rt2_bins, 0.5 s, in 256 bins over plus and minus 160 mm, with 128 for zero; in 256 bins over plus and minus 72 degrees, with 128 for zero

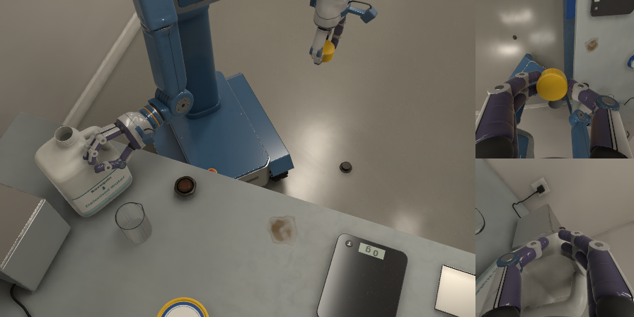R 520 -417 1091, 33 -94 -6, -36 -18 91, 16, tips 0 -18 146, 12 14 147, -12 17 147. L 591 106 1267, 4 -7 -100, 61 -79 8, 37, tips 0 25 145, 12 -28 146, -12 -30 146. Camera 1166 -308 2036, -47 17 -87, 41 91 -5

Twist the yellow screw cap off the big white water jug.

0 135 136 151 133 116 125 0 128 83 123 128 176 121 128 174 122 127 128 128 129 126 107 210 128 128 128 128 128 128 128 128 128
